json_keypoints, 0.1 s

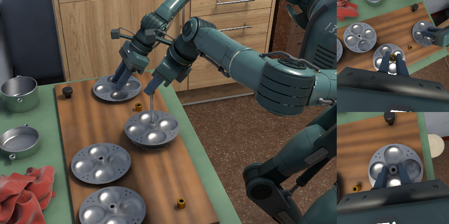R 632 -213 822, 56 15 -82, 26 -96 0, 28. L 539 14 953, 52 -24 -82, -42 -91 0, 17. Base. Camera 581 986 1611, -7 -79 -60, -100 9 0
{"right": {"points": [565.1, -230.8, 920.1, 625.6, -189.4, 822.0, 638.3, -236.1, 822.1]}, "left": {"points": [476.7, 41.9, 1051.4, 531.3, -3.3, 952.9, 546.9, 30.6, 953.0]}, "base": [0.0, 0.0, 0.000]}

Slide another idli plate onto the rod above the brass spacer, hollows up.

{"right": {"points": [565.1, -231.0, 920.2, 629.3, -203.2, 822.2, 634.6, -222.5, 822.3]}, "left": {"points": [476.7, 41.9, 1040.4, 535.0, 4.4, 941.9, 543.4, 22.6, 942.0]}, "base": [-0.1, -0.2, 0.000]}
